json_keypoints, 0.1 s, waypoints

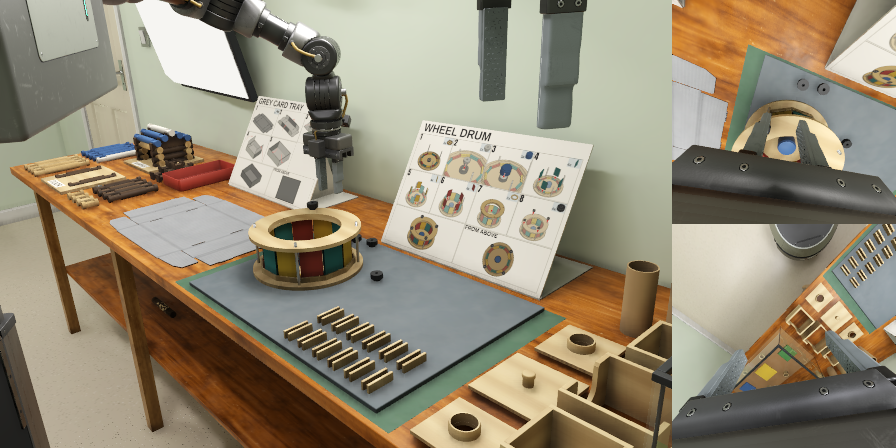R 540 -284 471, 0 0 -100, 0 100 0, 110. L 455 573 150, 0 0 -100, 66 -75 0, 36. Base. Camera 358 -732 552, 7 93 -35, 99 -10 -6
{"right": {"points": [539.9, -284.3, 591.4, 539.9, -349.3, 471.4, 539.9, -219.3, 471.4]}, "left": {"points": [455.4, 572.5, 270.2, 474.0, 551.4, 150.2, 436.7, 593.8, 150.2]}, "base": [0.0, 0.0, 0.000]}

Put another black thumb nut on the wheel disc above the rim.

{"right": {"points": [539.6, -284.7, 591.2, 539.6, -349.6, 471.1, 539.6, -219.6, 471.2]}, "left": {"points": [459.6, 572.4, 270.6, 483.3, 557.3, 150.5, 435.6, 587.4, 150.6]}, "base": [0.6, 0.0, 0.000]}
